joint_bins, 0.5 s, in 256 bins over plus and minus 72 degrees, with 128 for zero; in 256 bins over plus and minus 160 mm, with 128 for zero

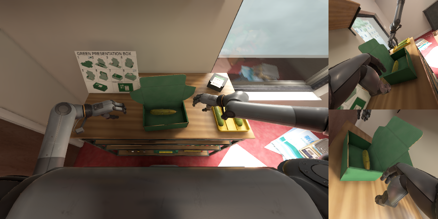R joints 44 86 -81 120 71 -7 -8, 497 -221 913, 17 13 -98, 55 81 20, 47, tips 16 15 123, 26 78 125, 6 79 125, -15 79 121. L joints -19 31 13 126 88 -74 -58, 416 242 966, 20 -38 -90, -41 81 -43, 37, tips 17 -20 123, 26 -73 124, 6 -73 125, -13 -41 67. Torso joints 750. Base. Head 0 58. Camera 119 0 1490, 53 0 -85, 0 -100 0

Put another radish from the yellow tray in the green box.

129 128 143 114 212 101 41 125 128 128 128 128 128 128 128 128 128 128 128 128 128 129 128 128 129 129 129 97 128 128 128 128 128 128 128 128 128 128 128 128 126 128 128 128 128 128
